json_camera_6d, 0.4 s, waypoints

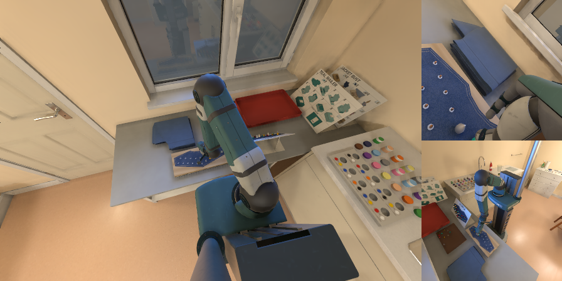R -57 80 943, -1 51 86, -49 -75 44, 11, tips 15 29 125, 15 65 126, 6 43 73. Base. Camera 933, 0 -51 -86
{"arm": {"position": [-0.057, 0.080, 0.943], "rotation": [-0.870, 0.424, -0.254, -0.494, -0.752, 0.437], "gripper": 0.011, "thumb": [0.015, 0.029, 0.125], "index": [0.015, 0.065, 0.126], "middle": [0.006, 0.043, 0.073]}, "base": [0.000, 0.000, 0.000]}

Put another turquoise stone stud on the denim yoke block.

{"arm": {"position": [0.041, -0.032, 1.008], "rotation": [-0.982, 0.162, -0.101, -0.191, -0.846, 0.498], "gripper": 0.011, "thumb": [0.015, 0.029, 0.125], "index": [0.015, 0.065, 0.126], "middle": [0.006, 0.044, 0.074]}, "base": [0.000, 0.000, 0.000]}
